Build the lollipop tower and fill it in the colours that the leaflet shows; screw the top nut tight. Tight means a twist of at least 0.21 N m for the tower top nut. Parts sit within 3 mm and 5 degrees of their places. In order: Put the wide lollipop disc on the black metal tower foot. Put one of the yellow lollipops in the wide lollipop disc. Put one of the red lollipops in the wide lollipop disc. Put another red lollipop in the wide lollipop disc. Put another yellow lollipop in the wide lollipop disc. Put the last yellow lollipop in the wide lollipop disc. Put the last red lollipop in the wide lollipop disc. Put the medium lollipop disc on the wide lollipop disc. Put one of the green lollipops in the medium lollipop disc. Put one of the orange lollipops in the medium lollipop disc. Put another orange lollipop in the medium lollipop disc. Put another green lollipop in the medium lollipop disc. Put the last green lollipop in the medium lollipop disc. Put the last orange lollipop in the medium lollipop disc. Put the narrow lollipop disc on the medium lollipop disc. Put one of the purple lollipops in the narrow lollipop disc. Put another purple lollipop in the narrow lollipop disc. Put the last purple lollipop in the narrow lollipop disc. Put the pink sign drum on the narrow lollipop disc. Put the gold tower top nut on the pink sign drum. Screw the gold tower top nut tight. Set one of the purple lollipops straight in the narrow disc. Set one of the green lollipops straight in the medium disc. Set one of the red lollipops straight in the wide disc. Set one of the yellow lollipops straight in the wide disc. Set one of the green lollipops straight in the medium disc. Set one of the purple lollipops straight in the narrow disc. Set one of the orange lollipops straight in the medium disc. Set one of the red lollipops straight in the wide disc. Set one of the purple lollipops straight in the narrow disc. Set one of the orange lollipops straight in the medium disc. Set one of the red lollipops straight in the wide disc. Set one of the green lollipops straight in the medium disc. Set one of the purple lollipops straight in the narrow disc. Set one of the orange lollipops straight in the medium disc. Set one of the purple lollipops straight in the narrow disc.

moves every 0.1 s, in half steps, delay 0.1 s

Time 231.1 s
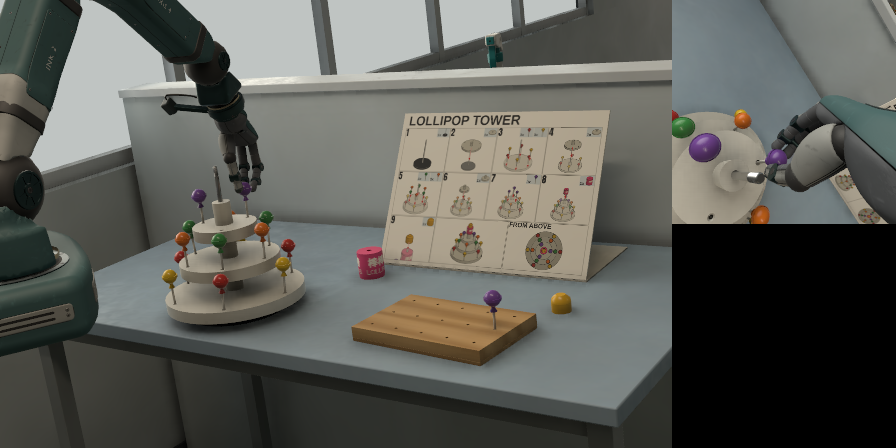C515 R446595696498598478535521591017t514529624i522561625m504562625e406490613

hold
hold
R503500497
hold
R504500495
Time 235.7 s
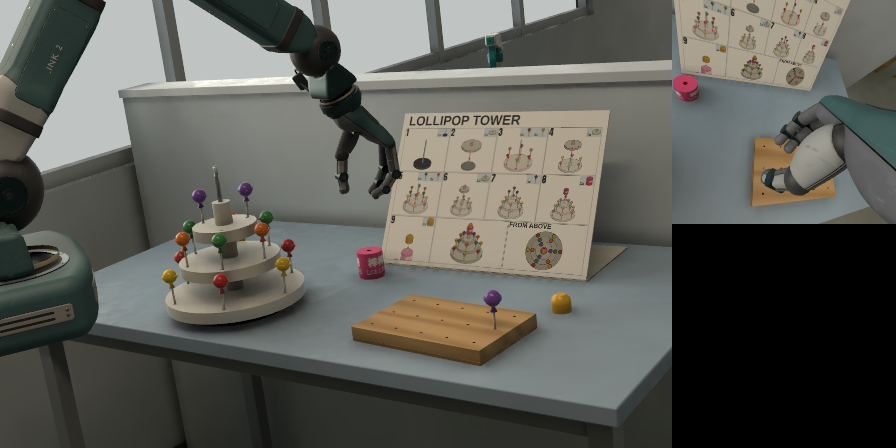C515 R500593647470595507593528523034t515522624i521571626m504571625e425489594

R593558411508550507500
R587560414508548507500
R586562416509546505500
R586564416507544504500
R584562417507542504500
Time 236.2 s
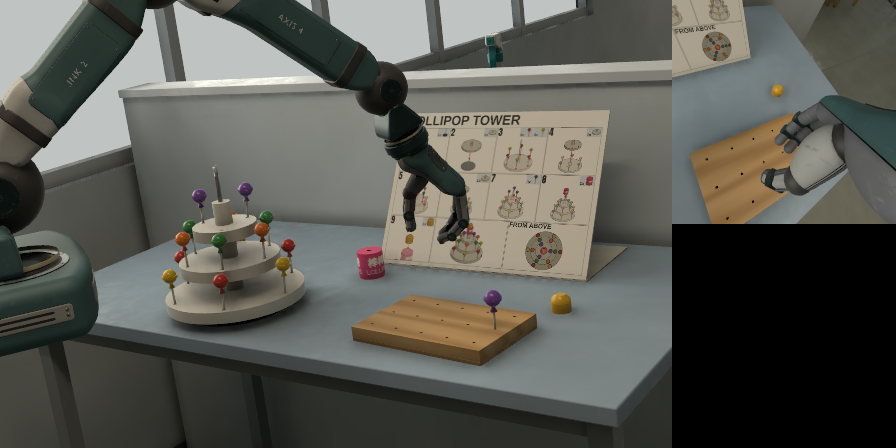C515 R523608625471592527592534482034t515522624i521571626m504571625e442500589

R573554428507536504500
R557546443506530502500
R534546463504518501500
R518548479501510498500
R508546491
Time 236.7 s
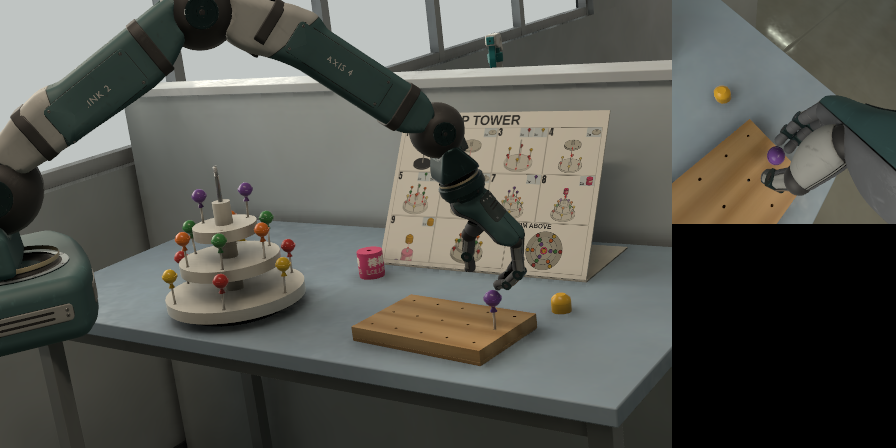C515 R540621609478589540582539458034t515522624i521571626m504571625e454514583

R503538497
R500522500
R498508499500500500500
hold
hold
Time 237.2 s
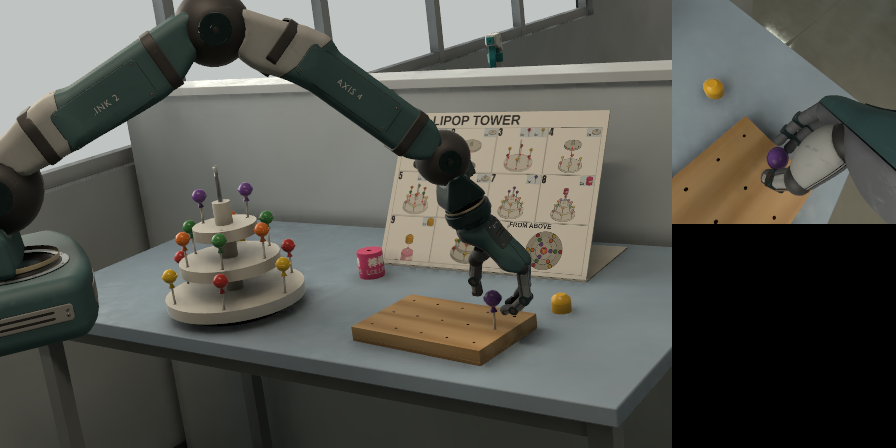C515 R541629609479589541581539456034t515522624i521571626m504571625e457519583

Rt500505500i500494500m500495500
hold
Rt500505500i500494500m500495500
Rt500505500i500494500m500495500
Rt500504500i500494500m500495500
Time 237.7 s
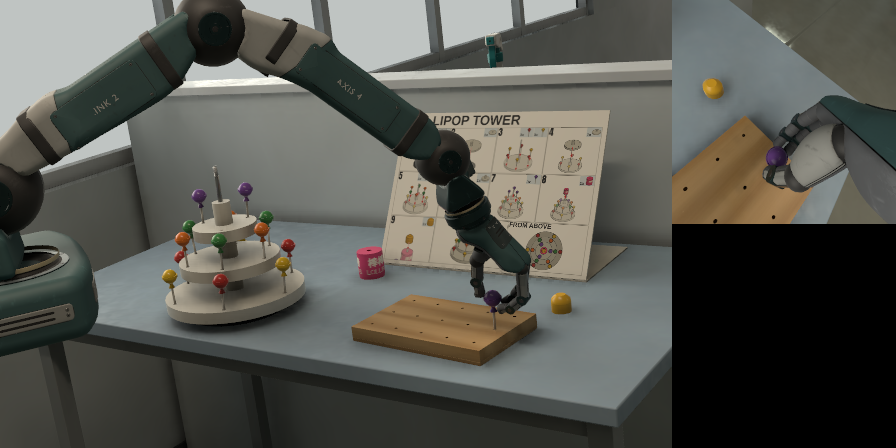C515 R541629608479589541581539456023t515527624i521565626m504566625e457519583

Rt500504500i500494500m500495500
Rt500499500i500499500m500495500
Rm500495500
Rm500494500
Rt501507498i499494498m500500499
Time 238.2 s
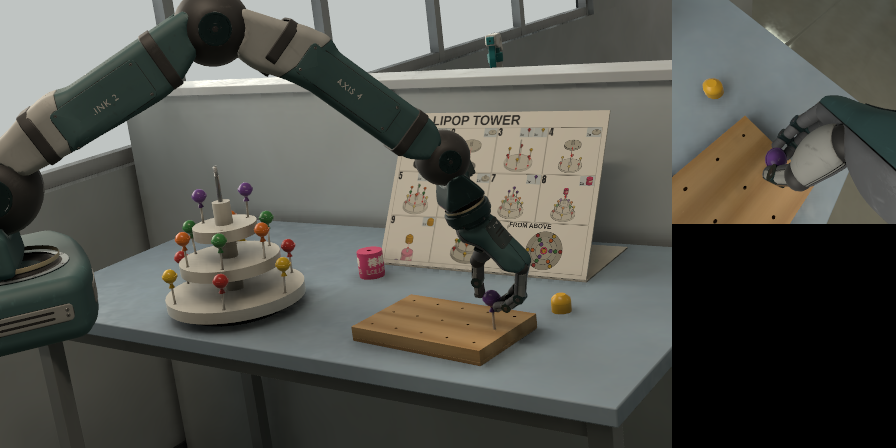C515 R541629608479589541581539456019t515527625i522562626m504559626e457519583

Rt501511498i499493498
Rt500508499i500495499
R500496500t500507499m500499500
R500480500i500494498m500498499
R499462502t501507498
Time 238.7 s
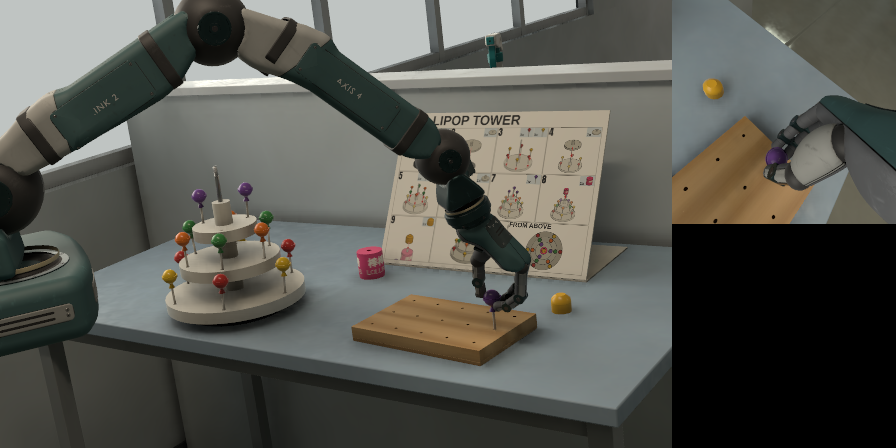C515 R541629608479589541581539456017t515529625i522562626m504561625e457519583

R492442506500498500500
R480428514500496500500t501508498
R453436531500492500500
R427452548500488500500
R409464559499484502500
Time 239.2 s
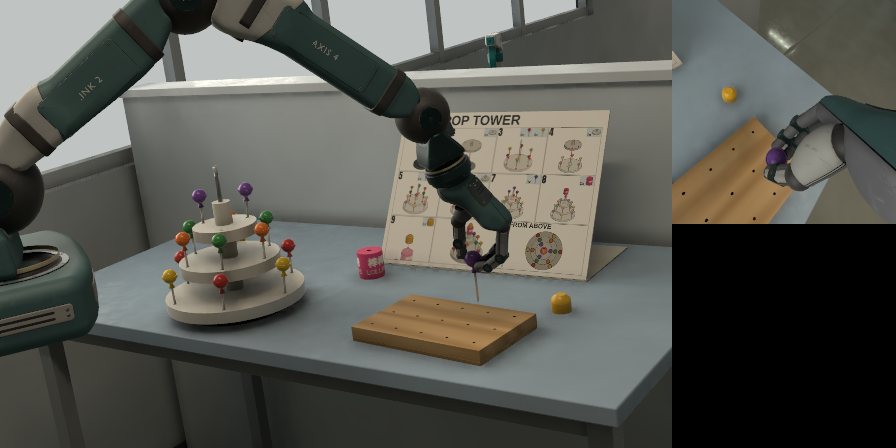C515 R533613613478589540583539460017t515529625i522561626m504560625e450508583

R400466567499482502500t501509498i499493498
R395466570499482502500t501510498
R393468572500480500500m501498499
R395468573499478502500
R395468573499478502500i499492498
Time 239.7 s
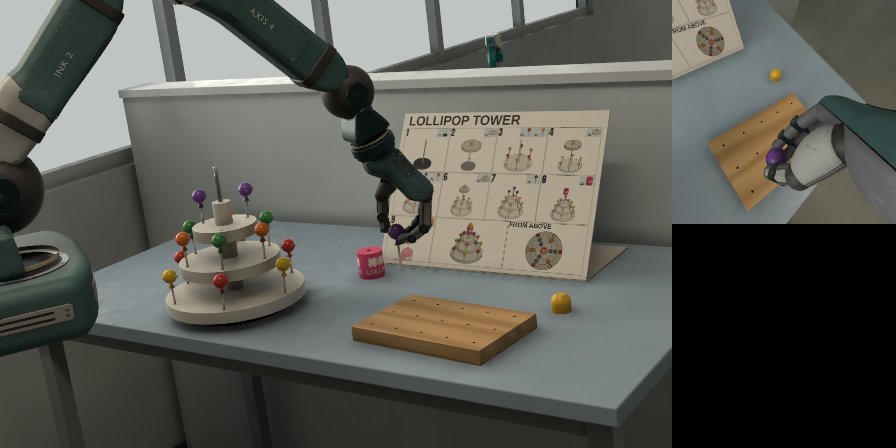C515 R507604630472589535589538475017t515529625i521561626m504560625e433493588

R392468573499476502500
R391468575499474502500
R392468576499474502500
R392468576499474502500
R389466576500472500500
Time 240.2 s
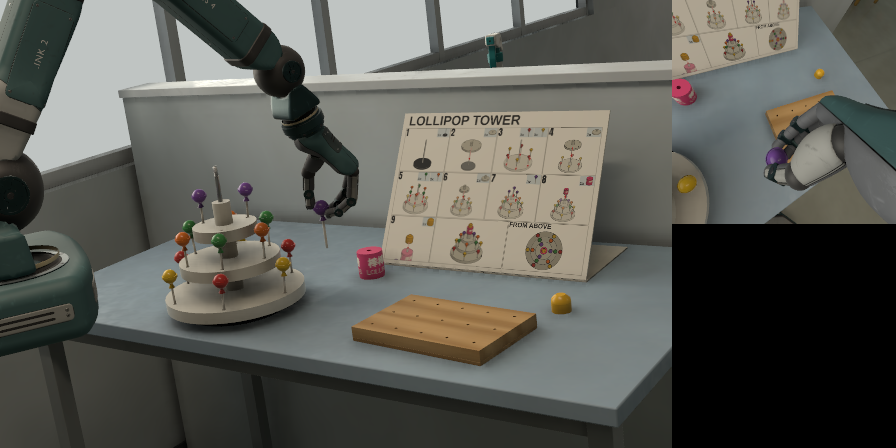C515 R479596649464589528592539496017t515529625i521561626m504560625e416484591

R389466576500472500500
R389468576499472502500
R392470576499470502500
R398470573500472500500
R406474564500476500500
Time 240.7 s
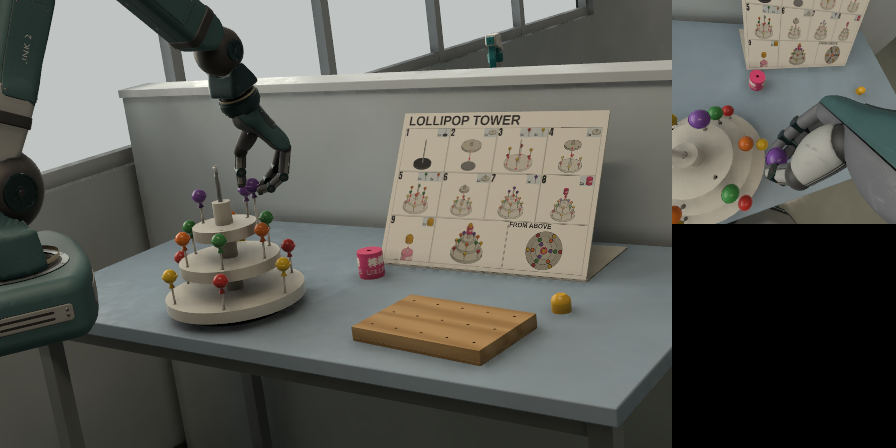C515 R451587667458589517590539520017t514529625i521561626m504560625e403480592

R426486550500482500500
R447502537500486500500
R470520522
R488530511
R495522503
